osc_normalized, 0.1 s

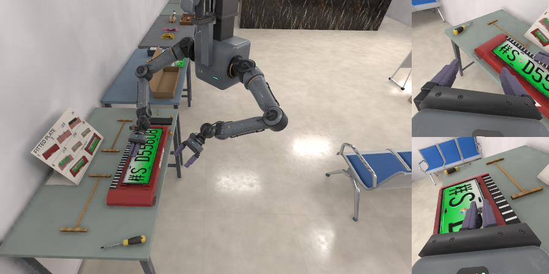R 653 -55 116, 75 51 -42, 56 -83 -1, 15. L 515 238 196, 84 -9 -53, -10 -99 1, 94. Base. Camera 1020 943 1100, -53 -54 -66, -72 69 1

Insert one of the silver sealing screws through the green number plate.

[0.021, 0.017, 0.000, -0.002, -0.007, 0.000, 0.99, 0.000, 0.000, 0.000, 0.000, 0.000, 0.000, -1.00, 0.000, 0.000, 0.000]
